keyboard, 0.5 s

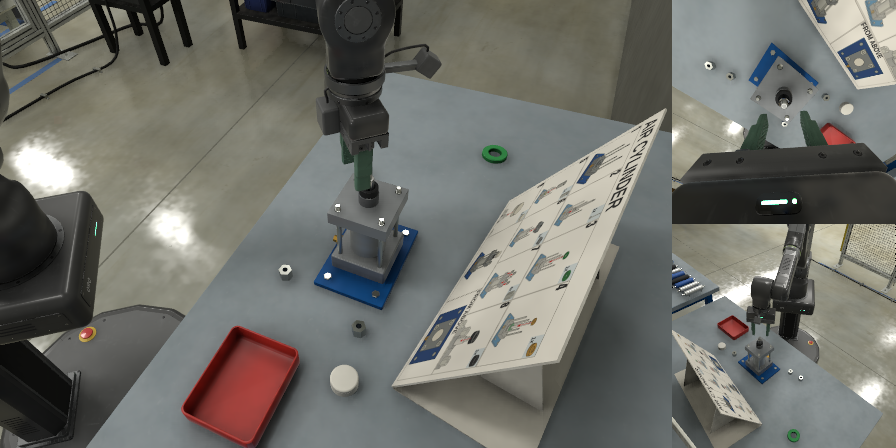R 8 448 489, 0 100 0, 29 0 -96, 46. Base. Camera 660, -3 76 65, 100 4 0

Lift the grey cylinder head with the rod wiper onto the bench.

> d14 f45 w3 q2
